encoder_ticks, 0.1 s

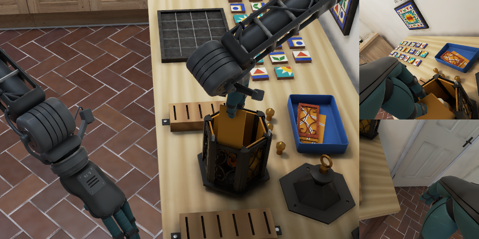R joints -45 15 0 119 13 -35 -4, 265 -260 1005, 1 0 -100, 98 17 1, 96, tips 15 -12 123, 21 106 124, 4 106 125, -13 107 122. L joints 62 11 -116 99 79 -100 -145, 240 82 1064, -3 5 -100, 45 -89 -6, 0, tips 14 -37 124, 23 -51 125, 6 -51 125, -10 -43 56. Torso joints 701. Base. Camera 733 -499 1752, -55 47 -69, 65 76 0
1531,2215,2046,3402,2199,1645,2002,96,15,-12,123,21,106,124,4,106,125,-13,107,122,2748,2178,726,3171,2944,916,400,0,14,-37,124,23,-51,125,6,-51,125,-10,-43,56,701,0,0,2048

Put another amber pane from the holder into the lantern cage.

1531,2215,2046,3402,2199,1645,2002,96,15,-12,123,21,106,124,4,106,125,-13,107,122,2724,2165,712,3125,2922,938,379,0,15,-52,119,22,-43,122,5,-43,121,-10,-43,56,701,0,0,2048
